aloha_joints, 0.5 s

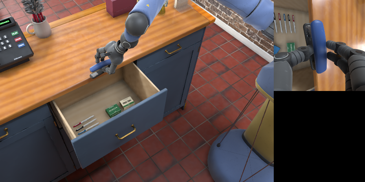R joints 129 53 -131 97 -83 -14 -141, 832 -626 398, 30 -48 -82, -11 -87 47, 25, tips 0 -22 176, 15 24 178, -15 29 178. Torso joints 693. Camera 1201 219 1339, -35 -51 -78, -83 55 1
[2.251, 0.933, -2.282, 1.700, -1.447, -0.244, -2.454, 0.17, 0.000, -0.022, 0.176, 0.015, 0.024, 0.178, -0.015, 0.029, 0.178, 0.693]

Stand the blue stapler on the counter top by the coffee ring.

[2.296, 1.016, -2.341, 1.572, -1.380, -0.277, -2.672, 0.07, 0.000, -0.007, 0.170, 0.015, 0.011, 0.174, -0.015, 0.017, 0.174, 0.692]
